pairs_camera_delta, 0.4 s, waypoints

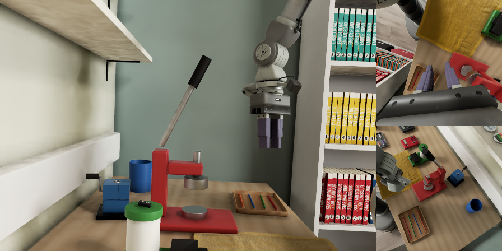R 204 45 759, -2 100 -5, -85 -4 -53, 30. Camera 309, 4 -100 -7

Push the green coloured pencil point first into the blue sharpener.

position x=+34 y=+67 z=+140 rotation rx=-8.7 ry=+24.2 rz=-1.4
